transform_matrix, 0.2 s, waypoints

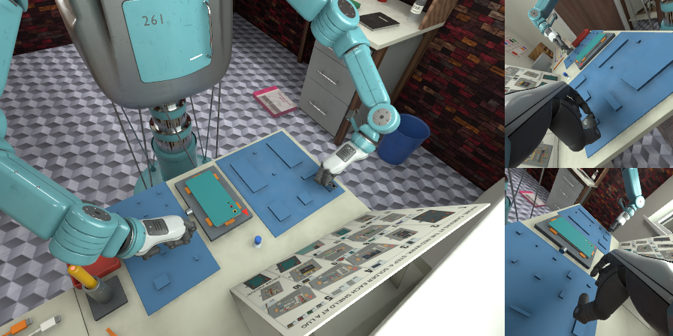R 489 -215 56, 0 0 -100, 9 100 0, 25, tips 16 19 106, 17 74 107, 7 44 74. L 536 229 26, 0 0 -100, 0 100 0, 4, tips 18 -33 106, 18 -60 108, 7 -44 69. Base. Camera 761 -257 641, -47 42 -77, 58 81 9
right matrix: -0.996 0.090 -0.001 0.489 0.090 0.996 0.001 -0.215 0.001 0.000 -1.000 0.056; gripper: 0.025; thumb: 0.016 0.019 0.106; index: 0.017 0.074 0.107; middle: 0.007 0.044 0.074
left matrix: -1.000 0.000 0.001 0.536 0.000 1.000 -0.001 0.229 -0.001 -0.001 -1.000 0.026; gripper: 0.004; thumb: 0.018 -0.033 0.106; index: 0.018 -0.060 0.108; middle: 0.007 -0.044 0.069
base: 0.000 0.000 0.000

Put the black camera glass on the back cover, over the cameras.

right index: 0.016 0.074 0.107
left matrix: -1.000 0.001 0.001 0.534 0.001 1.000 -0.002 0.222 -0.001 -0.002 -1.000 0.038; gripper: 0.002; thumb: 0.018 -0.034 0.105; index: 0.019 -0.057 0.107; middle: 0.007 -0.044 0.068
